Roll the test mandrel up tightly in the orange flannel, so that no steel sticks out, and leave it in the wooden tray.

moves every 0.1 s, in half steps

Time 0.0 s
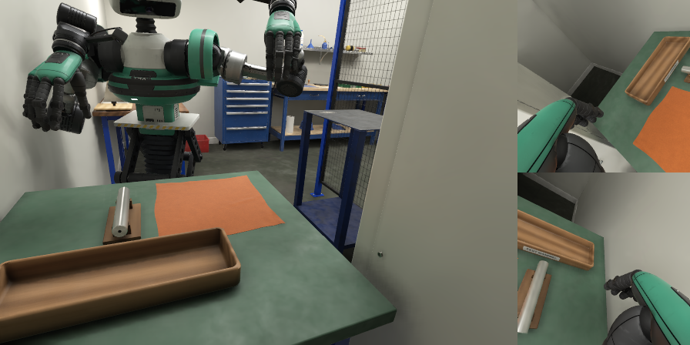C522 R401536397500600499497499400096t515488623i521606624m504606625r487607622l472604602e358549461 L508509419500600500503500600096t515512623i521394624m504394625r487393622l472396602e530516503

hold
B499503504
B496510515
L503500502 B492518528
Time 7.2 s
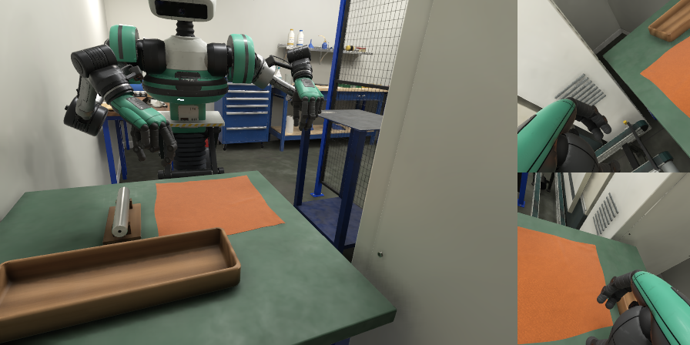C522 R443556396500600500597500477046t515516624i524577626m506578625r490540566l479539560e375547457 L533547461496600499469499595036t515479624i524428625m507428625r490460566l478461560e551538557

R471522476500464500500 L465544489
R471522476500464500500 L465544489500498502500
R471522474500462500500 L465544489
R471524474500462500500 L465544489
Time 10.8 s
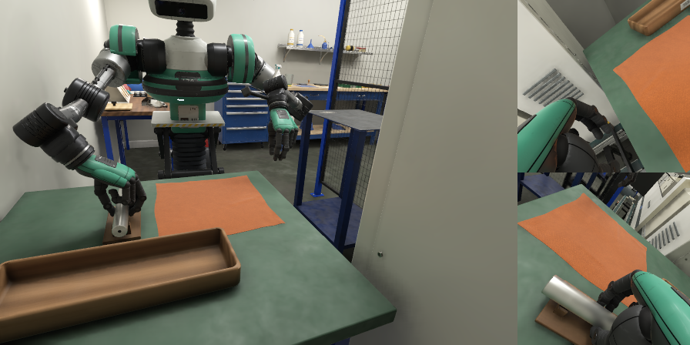C522 R428582383500600500594500535019t515530624i523563625m506564625r490540563l479539557e382535450 L517569456494600498467500594036t515479624i524428625m507428625r490460566l478461560e546547554

Rt504536483i497477491m499480491r500500497l501501497
Rr500500497
Rr500500497l500500498
hold
Rr500501497l500500498
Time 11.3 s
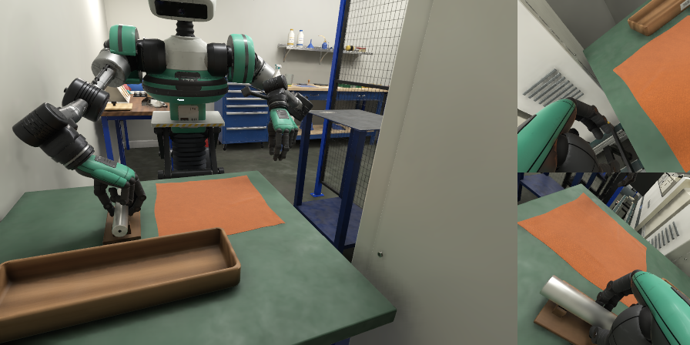C522 R428582383500600500594500535018t516530624i526563625m509563625r490540559l479540554e381535450 L517568455494600498467500594036t515479624i524428625m507428625r490460566l478461560e546547554

R500494502
R500492502
Rt504537482r500501499l500501499
hold
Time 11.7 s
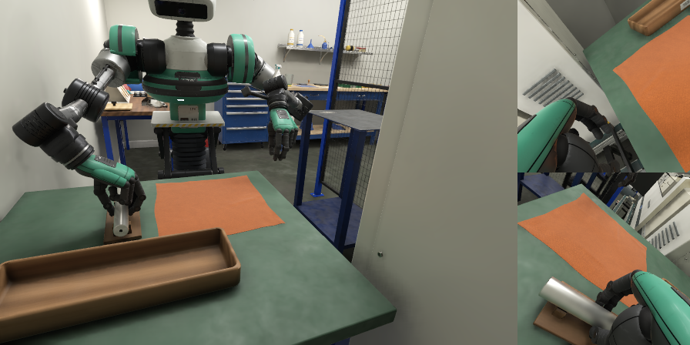C522 R428582383500600500594500535019t516530624i526562625m509564625r490541557l479540552e381535450 L517569455494600498467500594036t515479624i524428625m507428625r490460566l478461560e546547554

hold
R502460502t505537482r499501499l500501499
R503430505
R512430514500506500500
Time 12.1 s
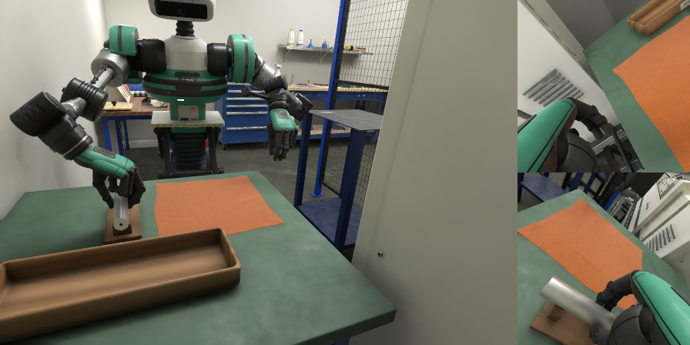C522 R428575383500600500594500535019t516530624i526562625m509564625r490542556l478542551e380534449 L517569455494600498467500594036t515479624i524428625m507428625r490460566l478461560e546547554

R521448525500516500500
R521470525500526500500
R517484521500532500500
R521496525502536500500
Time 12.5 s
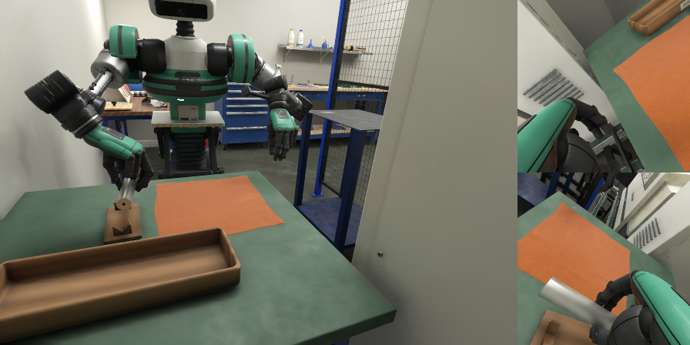C522 R432569388500600500598501518019t516530624i526562625m509564625r490542556l478542551e376541453 L517569455493600498467500594036t515479624i524428625m507428625r490460566l478461560e546547554

R524496530500536500500
R528494532500536500500
R530494532500536500500
R530494532500536500500t506537482m496480490r500501500
